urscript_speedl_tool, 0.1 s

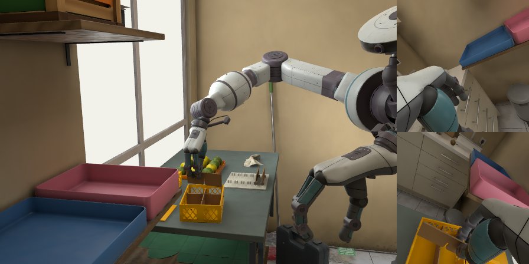R -15 418 1326, 1 100 1, -46 1 -89, 0, tips 21 48 153, 34 66 155, 8 68 154. L 220 302 612, -20 98 -4, 96 21 18, 59, tips 21 -18 154, 34 -97 155, 9 -98 155. Base. Camera 574, 0 19 98, 100 2 0

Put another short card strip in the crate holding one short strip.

speedl(in_tool([-0.006, 0.032, 0.091, -0.01, 0.00, -0.09]), a=5) # right
rq_move(255) # right
set_thumb([0.000, 0.000, 0.000]) # right
set_index([0.000, 0.000, 0.000]) # right
set_middle([0.000, 0.000, 0.000]) # right
speedl(in_tool([0.000, 0.000, 0.000, 0.00, 0.00, 0.00]), a=5) # left
rq_move(127) # left
set_thumb([0.000, 0.000, 0.000]) # left
set_index([0.000, 0.000, 0.000]) # left
set_middle([0.000, 0.000, 0.000]) # left
set_base([0.000, 0.000, 0.00])
